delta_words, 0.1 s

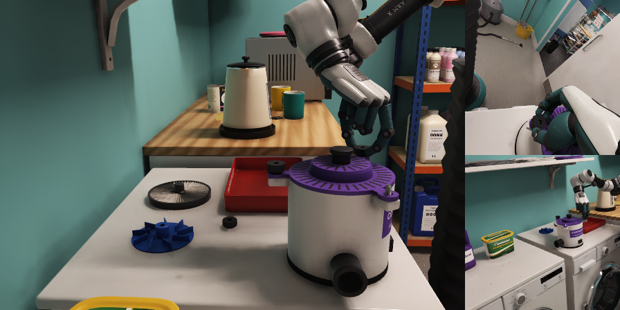R 214 184 662, -1 100 0, 74 1 -68, 21, tips 15 28 124, 24 64 125, 6 64 125, -10 43 56, -22 41 51. Base. Camera 354, -1 28 96, 100 3 0

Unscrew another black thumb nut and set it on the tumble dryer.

R right 1 near 1 ccw 20 tipright 1 close 15t500511497i499495499m500495498r500500500l500500500 B500500500
